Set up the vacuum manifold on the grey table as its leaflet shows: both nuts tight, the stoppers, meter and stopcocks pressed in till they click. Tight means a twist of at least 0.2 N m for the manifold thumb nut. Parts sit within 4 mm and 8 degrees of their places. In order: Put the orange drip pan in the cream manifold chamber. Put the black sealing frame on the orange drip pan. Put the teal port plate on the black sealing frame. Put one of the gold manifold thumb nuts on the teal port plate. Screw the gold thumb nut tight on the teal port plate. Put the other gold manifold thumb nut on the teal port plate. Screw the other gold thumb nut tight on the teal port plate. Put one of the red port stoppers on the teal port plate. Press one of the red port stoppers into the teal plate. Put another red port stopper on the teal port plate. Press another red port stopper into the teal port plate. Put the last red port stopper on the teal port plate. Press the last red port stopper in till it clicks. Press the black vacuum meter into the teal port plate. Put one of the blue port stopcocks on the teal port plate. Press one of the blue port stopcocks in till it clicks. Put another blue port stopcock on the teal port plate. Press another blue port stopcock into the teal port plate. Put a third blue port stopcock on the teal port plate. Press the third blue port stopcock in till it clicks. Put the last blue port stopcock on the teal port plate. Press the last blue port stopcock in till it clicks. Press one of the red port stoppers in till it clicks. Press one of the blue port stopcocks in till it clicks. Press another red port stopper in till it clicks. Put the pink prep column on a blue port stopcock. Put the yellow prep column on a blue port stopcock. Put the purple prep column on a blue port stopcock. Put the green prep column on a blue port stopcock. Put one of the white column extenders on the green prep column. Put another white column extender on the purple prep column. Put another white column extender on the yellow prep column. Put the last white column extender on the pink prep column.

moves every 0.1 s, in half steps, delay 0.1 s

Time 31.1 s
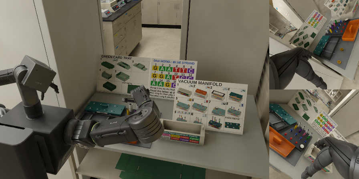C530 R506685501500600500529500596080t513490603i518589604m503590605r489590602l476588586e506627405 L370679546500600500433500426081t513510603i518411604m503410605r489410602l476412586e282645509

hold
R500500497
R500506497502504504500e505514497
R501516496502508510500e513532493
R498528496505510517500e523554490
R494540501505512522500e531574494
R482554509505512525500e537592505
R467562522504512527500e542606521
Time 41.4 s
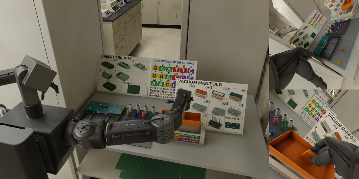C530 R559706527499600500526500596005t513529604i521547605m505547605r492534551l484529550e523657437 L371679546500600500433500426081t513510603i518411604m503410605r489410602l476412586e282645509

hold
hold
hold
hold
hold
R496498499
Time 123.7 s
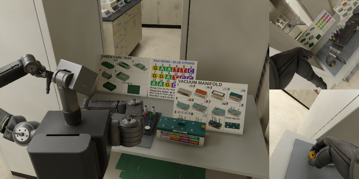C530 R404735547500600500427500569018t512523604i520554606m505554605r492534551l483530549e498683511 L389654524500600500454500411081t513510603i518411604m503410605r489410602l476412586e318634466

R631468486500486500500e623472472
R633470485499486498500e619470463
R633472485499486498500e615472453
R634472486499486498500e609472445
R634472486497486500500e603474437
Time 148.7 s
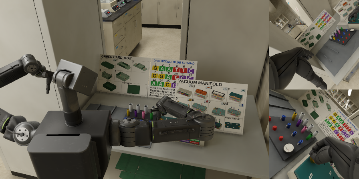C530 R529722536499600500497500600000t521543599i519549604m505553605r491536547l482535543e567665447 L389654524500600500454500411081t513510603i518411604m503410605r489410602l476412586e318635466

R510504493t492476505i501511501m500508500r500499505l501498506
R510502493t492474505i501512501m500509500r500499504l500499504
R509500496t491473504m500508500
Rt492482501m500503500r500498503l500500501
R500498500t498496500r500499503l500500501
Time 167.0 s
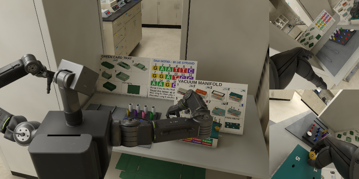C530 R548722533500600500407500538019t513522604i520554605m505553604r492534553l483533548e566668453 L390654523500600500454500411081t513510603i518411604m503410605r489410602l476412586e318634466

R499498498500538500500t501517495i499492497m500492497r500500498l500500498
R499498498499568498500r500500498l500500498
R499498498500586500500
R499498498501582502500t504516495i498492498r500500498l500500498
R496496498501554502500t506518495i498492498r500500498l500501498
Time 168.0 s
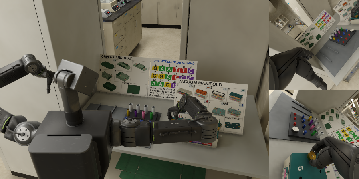C530 R548722533500600500443500582015t507524604i519552605m505551604r492534548l482534543e567664442 L390654524500600500454500411081t513510603i518411604m503410605r489410602l476412586e318634466

R498498497500526500500
R498498497500538500500t513520493i499492497m500492497r500501499l500501500
R496496498500532500500t513519494
Rt515518494
Ri498493497m500492496r500501500
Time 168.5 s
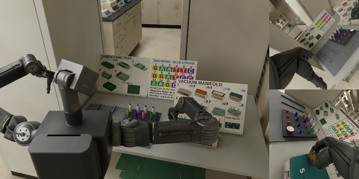C530 R548722533500600500459499591015t506524603i520552605m505552605r491536547l482535543e568663440 L390654523500600500454500411081t513510603i518411604m503410605r489410602l476412586e318634466

Rt516517495i498493498
Rm500493497
R495498496t510511497i499495498m500495498
R495500496t502503500i500499500m500499500
R495502496t500499500i500501500m500501500
R496500495t501499500i500502500m500501500
R498498497t502498500i500502500m500502500
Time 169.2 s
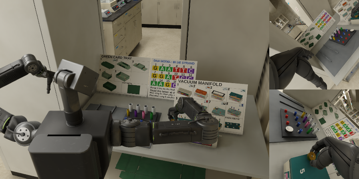C530 R548722533500600501460499592017t505523604i520553605m505553605r492536547l482535543e568663440 L390654523500600500454500411081t513510603i518411604m503410605r489410602l476412586e318635466

Rt502498500i500503500m500502500
R499496498t503494500i500507500m500508500r500500501l500500501
Rt506494500r500497503l500498504
Rt506496500r500499503l500499503
Rt504499501r500499505l501498504
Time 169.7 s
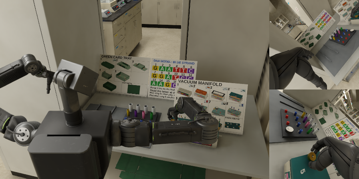C530 R548722533500600500460500592030t508517604i520560605m505560605r492535548l482535544e568663440 L390654523500600500454500411081t513510603i518411604m503410605r489410602l476412586e318634466

Rt502501501i500501501r500500504l500500503
Rr500499504l500500501
R499500498500490500500l500500501
R499500498500462500500r500500502l500500501
R499500498500434500500
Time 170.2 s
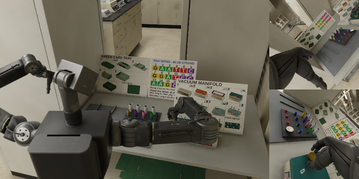C530 R548722533500600500458500591033t512516605i520562606m505562605r492534554l481534548e568663440 L390654523500600500454500411081t513510603i518411604m503410605r489410602l476412586e318634466

R499498498500416500500
R499498498502410499500l501500501
R497498500502408499500
R497498500500418500500
R499498498500446500500l500499500
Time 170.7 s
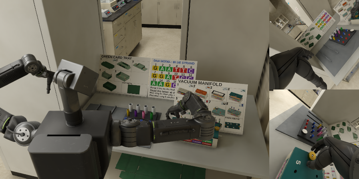C530 R548722533500600500418500558033t512516605i520562606m505562605r492534555l482534549e566666450 L390654524500600500454500411081t513510603i518411604m503410605r489410602l476412586e318634466

R499498498
hold
hold
hold
Rt500504500i500495500m500496500
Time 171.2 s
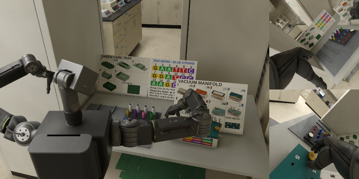C530 R548722533500600500405500530033t512516605i520562606m505562605r492534555l482533550e565668456 L390654523500600500454500411081t513510603i518411604m503410605r489410602l476412586e318635466

R499498496t500505500i500494500m500491500
Rt500505500i500493500m500495500
R500498493500506500500t500505500i500494500m500495500
R499498496500532500500t501503499i499498499m500500499
R500500497500562500500t501511497i499495498m500496498r500500498l500500499
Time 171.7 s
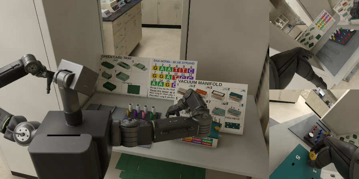C530 R548722532500600500405500531021t512521605i520555606m505555605r492534555l482533550e565668455 L390654523500600500454500411081t513510603i518411604m503410605r489410602l476412586e318634466

R500498497500582500500t502517495i498492497m500492497l501500498
R499498498501584502500t502518494i499491497m499490497r500500497
R499496498501560502500t504520494i498490497m499489496l501501498
Rt507521493i498489497m499488495r500500498l501500498
Rt509521493r500500498l500500498
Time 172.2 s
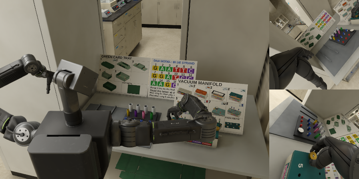C530 R548722532500600500433500574017t508524603i521553605m505555605r492534553l483533547e567664444 L390654523500600500454500411081t513510603i518411604m503410605r489410602l476412586e318634466

Rt510521492i497490496r500500498l500500498
R499498498502502499500t510521492r500500498l500500498
hold
Ri498488496r500500498l500501498
R499496498500504500500
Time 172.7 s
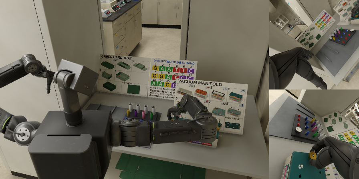C530 R548722532500600500436500577016t508524603i520553605m505554605r492534550l482533545e567664443 L390654523500600500454500411081t513510603i518411604m503410605r489410602l476412586e318634466

R499496498500522500500
R499496498500538500500t511521493r500501499l500501499
R499496498500534500500
R499496498500520500500
hold
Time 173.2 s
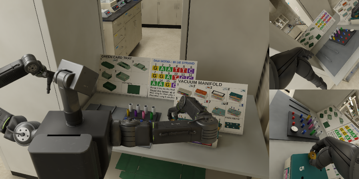C530 R548722532500600500449500586016t508524603i520553605m505554604r492535548l482535543e568663441 L390654523500600500454500411081t513510603i518411604m503410605r489410602l476412586e318634466

Rt513521492i498490496m500491496r499501499
hold
Rt514520493
hold
hold
R498496497t515521492i497489496r500501500
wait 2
R498496497500522500500t515528487i497485494m499487493
R498496497500540500500t516529486m499486493
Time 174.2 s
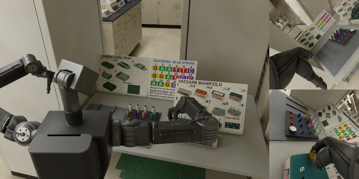C530 R548722533500600500452500587016t508524604i520553605m505554604r491536547l482535542e568663440 L390654524500600500454500411081t513510603i518411604m503410605r489410602l476412586e318634466

R498494497500538500500t516530486i497484494
hold
hold
R498496497
Rt518530485i497484493
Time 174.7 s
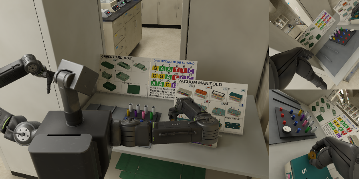C530 R548722533500600500469500595016t508525603i520553605m505554604r491536547l482535542e568662439 L390654524500600500454500411081t513510603i518411604m503410605r489410602l476412586e318635466

R498496497502508499500t518532483i497482492m500485492
R498496497500530500500t518534482i497481492m499484492
R498496497500550500500t518534481m499483491
R496496495500546500500i495481491
Ri493479490m501488494
hold
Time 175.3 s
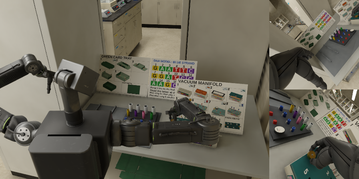C530 R549722532500600500489500599012t508527603i524553605m505551603r491536547l482535542e568662438 L391654523500600500454500411081t513510603i518411604m503410605r489410602l476412586e318635466

R493494498
hold
Rt514525489i496482493m500490495
R493498498t506509498i498494498m500497499
R493500498t500499500i500501500m500501500
R493498498t501499500i499502500m500501500
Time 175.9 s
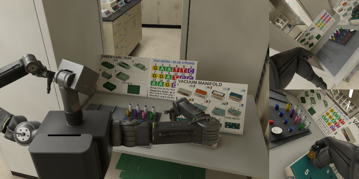C530 R549722533500600500493500600013t506527603i523553605m504551603r491536547l482535542e568662438 L390654524500600500454500411081t513510603i518411604m503410605r489410602l476412586e318635466

R495496496t502498500i499503500m500501500
Rt502498500i500503500m500502500
Rt503494500i500505500m500506500r500499501l500500501
R496496498t505491501i499506500m501510501r500500503
Rt506493501i498504500m501511501r500498505l500499503
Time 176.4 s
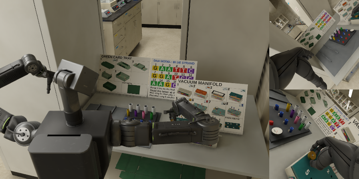C530 R548722532500600500493500600022t506522603i522558605m504556604r491536547l482535543e568662438 L390654523500600500454500411081t513510603i518411604m503410605r489410602l476412586e318634466

Rt504497501m501505501r500499503l501497504
R498500497500494500500t502500501m500499501r500498503l501498505
R498500497500460500500r500499503l500500503
R500500497499420498500m500498500l500500502
R502498499500392500500l500500501
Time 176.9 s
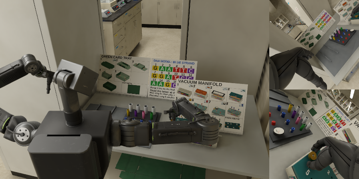C530 R548722532500600500486500599034t512516604i520562605m505563605r491534553l482533548e568662438 L390654523500600500454500411081t513510603i518411604m503410605r489410602l476412586e318634466

R501496502503380500500r500500502l500500501
R498496501502376503500
R496496501502378503500e488522585
R494496499501412502500l501500501
hold
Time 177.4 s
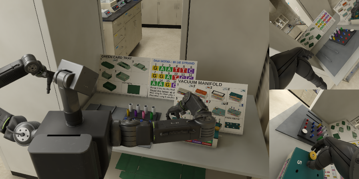C530 R548722532500600500414500552033t512516605i520562605m505562605r491533556l482533549e566666449 L390654523500600500454500411081t513510603i518411604m503410605r489410602l476412586e318634466

hold
hold
R500498497500500500500
hold
hold
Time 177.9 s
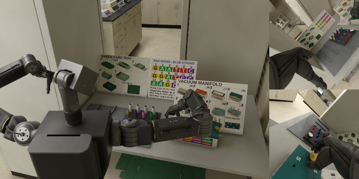C530 R548721532500600500406500534033t512516605i520562605m505562605r492533556l482533550e566667454 L390654523500600500454500411081t513510603i518411604m503410605r489410602l476412586e318634466

R500500500t501502500i500498500m500498500
Rt501508500i500492500m500493500
R500500500t501502500i500498500m500499500
Rt501509498i499496499m500496499r500500499l500500499
R497500500t500499500i500496500m500496500l500500499
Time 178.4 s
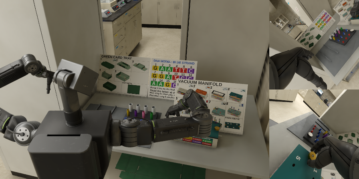C530 R548722532500600500406500534025t513520605i520558605m505558605r492533556l482533550e566667454 L390654523500600500454500411081t513510603i518411604m503410605r489410602l476412586e318634466

Ri500496500l499500500
R493498500i500496500m500496500l500500501
R488498501t500505499i499499499m500499499
R477498502t501513497i499496499m500497498r500501498l501500498
R468498504r500500497
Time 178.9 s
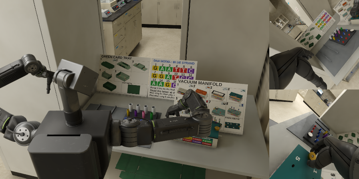C530 R547722533500600500406500534022t513519605i520553605m505554605r492533555l482533550e565667454 L390654523500600500454500411081t513510603i518411604m503410605r489410602l476412586e318634466

R456498508t501517496i500496499m500497499
R445498510t501522495i500497499m500497499r500500498l501500498
R438498513t502528494i500497499m500497499r500500498l501500498
R438498513t502532493i499497499m500497499r500500498
R448498511t503530492r500500498l500500498
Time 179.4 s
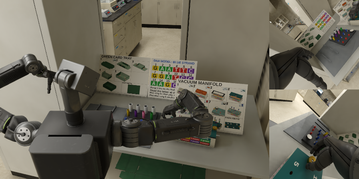C530 R540722534500600500406500534024t512512605i519548603m505549603r492534552l483533547e565667456 L391654523500600500454500411081t513510603i518411604m503410605r489410602l476412586e318635466

R460498507t503525493m500497499r500500498l500500498
R471498504r500500498
R477498502r500501498l500501498
R481498501
hold
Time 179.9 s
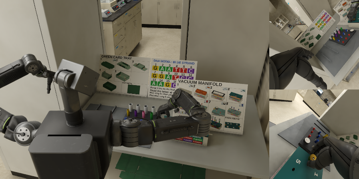C530 R534722536500600500406500534018t512517605i518547603m505549603r492534549l482533544e565668458 L391654523500600500454500411081t513510603i518411604m503410605r489410602l476412586e318634466

Rr500501499l500501499
hold
Rm500499500
Rr499501499l500501500
R490498500t502520496
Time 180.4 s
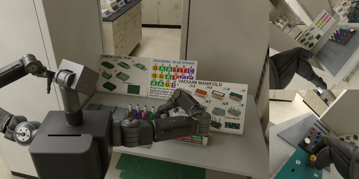C530 R533722536500600500406500534018t512516605i518546603m505548603r492535547l482535543e565668458 L390654523500600500454500411081t513510603i518411604m503410605r489410602l476412586e318635466

R493498500t501507499m500500499r500501500
R498498501t500499500i500501500r501499501l500499500
R503498500t500499500i500502500m500502500
R510498500t500500499m500503501
R512498499t500499500i500503501m500503501
R509500499t500497499i500508501m500508501r500500501l501500501
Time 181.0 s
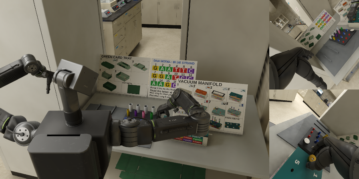C530 R533722536500600500406500534023t512513605i518548603m505550602r492535548l481534543e564668458 L390654523500600500454500411081t513510603i518411604m503410605r489410602l476412586e318634466

Ri501514502m500512502r500499503l501498502
R503494498t500500499i501514502m500511502l500499504
R503470498t500502500i501509501r499500505l500499503
R512446493500504500500m500503500r499500504
R543438484500514500500t500502500m500502500l500501503
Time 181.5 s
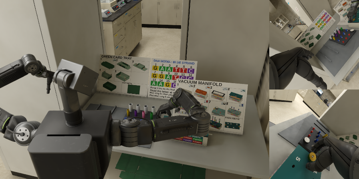C530 R535721536500600500406500534039t512512604i519564605m505563605r492534551l482533546e565668458 L390654523500600500454500411081t513510603i518411604m503410605r489410602l476412586e318634466

R579444472500524500500r500500502l500500503
R604460463500532500500t500501500r500500502l500500502
R616476459500536500500
R619488460500536500500l501500501
R619492460499536498500
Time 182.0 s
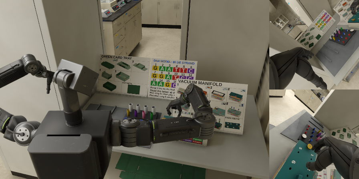C530 R549710531500600500412500548038t512514604i520564605m505565605r492534555l482533549e567664447 L390654523500600500454500411081t513510603i518411604m503410605r489410602l476412586e318634466

R621496459499536498500
R621500459499538498500
R621504459500538500500
R616508459499536498500
R594524466500530497500
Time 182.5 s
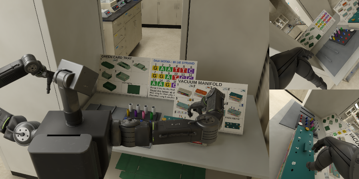C530 R580710522499600500432499573038t512514604i520564605m505565605r492534556l482533550e568662439 L390654523500600500454500411081t513510603i518411604m503410605r489410602l476412586e318634466

R567536476500522497500
R537530486
hold
hold
R497500500
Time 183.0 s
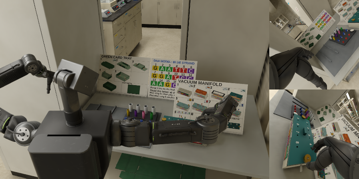C530 R594715517499600500444499583038t512514604i520564605m505565605r492534556l482533550e568662439 L390654523500600500454500411081t513510603i518411604m503410605r489410602l476412586e318634466

hold
R497502500t500502500i500498500m500498500
R498512497t500508500i500492500m500492500
R499526496t500512500i500489500m500489500
R499532496t500511500i500489500m500489500
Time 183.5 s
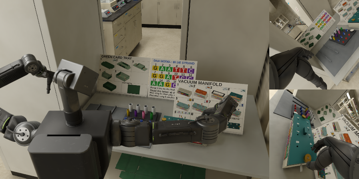C530 R594716517500600500444500583033t512516604i520562605m505562605r492534556l482533550e568662439 L390654523500600500454500411081t513510603i518411604m503410605r489410602l476412586e318634466

R498528497t500503500i500499500m500499500
R499518498t501507498i500496499m500496499r500500499l500500499
R499516498t501506498i500497499m500498499r500500498l500500498
Rt501508498m500496499
R500504500500506500500t500509498m500496499r500500498
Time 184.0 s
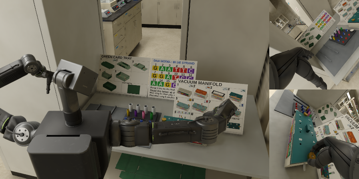C530 R594721517500600500444500583019t513523604i520554605m505555605r492534555l482533549e567663440 L390654523500600500454500411081t513510603i518411604m503410605r489410602l476412586e318634466

R500502500500532500500t499511497i499496499r500501498l500500499
R500502500500562500500t499512497m500495498
R499502498500584500500
R499502498500586500500t501514497i499495499m499493498r500500498l500501499
R500500500503560500500t504515496m499491497
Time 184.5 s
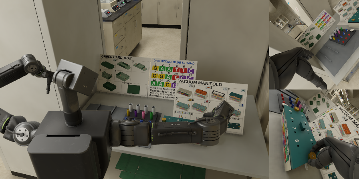C530 R594722517500600499471501596018t510523604i520553605m506555605r492535552l482533548e567660433 L390654523500600500454500411081t513510603i518411604m503410605r489410602l476412586e318634466

R501500502503530500500t507516496i499494499l500501499
Rt509517495i498494498m500490496l500500499
Rt510518495i498493498
Rt510519494i498491497r500501499
R499500498500508500500t509521493l501500499
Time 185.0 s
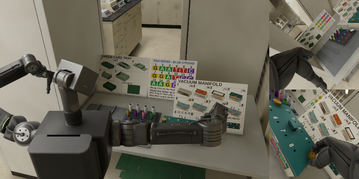C530 R594722517500600500497500600017t509524604i520553605m506553605r492534551l482534546e567657429 L390654523500600500454500411081t513510603i518411604m503410605r489410602l476412586e318634466

R498502497500536500500t509522492i498490496m499491496r500501499
R498502497500564500500
R497500500501556502500t510523491i497488495m499490495r500500499
hold
Rt514524490i497487495m499487494l500501499
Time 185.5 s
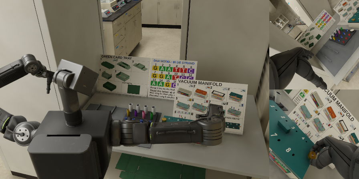C530 R594722517500600500524500597015t507526603i521553605m505554605r492535549l482534545e567654427 L390654523500600500454500411081t513510603i518411604m503410605r489410602l476412586e318634466

R497500500502504499500t516526490r500501499
Rt516527488i497487495
Rt517528488i497486495m500486494l500500499
Rt518529487r500500499
Rt514523491i498489496m500489495
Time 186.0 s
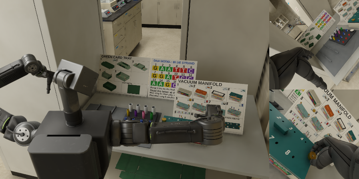C530 R594722517500600500528500596015t506526603i520553605m505554604r492536548l482535544e566653427 L390654523500600500454500411081t513510603i518411604m503410605r489410602l476412586e318634466

Rt505508499i499496499m500496499
R497502500t500499500i500501500m499500500r500500501l500500501
Rt500499500i500502500m499501500
R499498498t501498500i500502500m499502500
Rt502498500i500503500m500503500
Rt503494500i500506500m500506500r500500501
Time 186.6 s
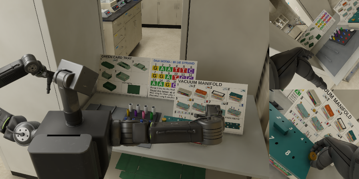C530 R594722517500600500529500596020t504522603i520555605m504556605r492536549l482535544e566653427 L390654524500600500454500411081t513510603i518411604m503410605r489410602l476412586e318634466

R499496498500500500500t506489500i500510500m501509500r500498503l500500501
Rt506491501l501498504
R499498498t505495501r500500502
R498494497r500500502l500500502
R492472499500498500500t501501500l500500502
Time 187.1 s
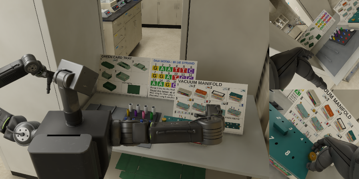C530 R594722517500600500529500596040t511512604i520565605m505565605r492534552l482533548e566653427 L390654523500600500454500411081t513510603i518411604m503410605r489410602l476412586e318634466

R478446504500496500500t501501500m500501500r500500502
R442440513500488500500
R405450520500480500500r500500502l500500501e498498491
R380468526500474500500
R371480527500472500500
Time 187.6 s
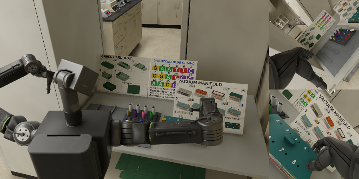C530 R583712519500600500521500598040t513513604i520565605m505566605r492534555l482533550e566651425 L390654523500600500454500411081t513510603i518411604m503410605r489410602l476412586e318634466

R367490528500472500500
R365496529500472503500
R365500529500470503500
R365502529500470503500
R367504528500472500500
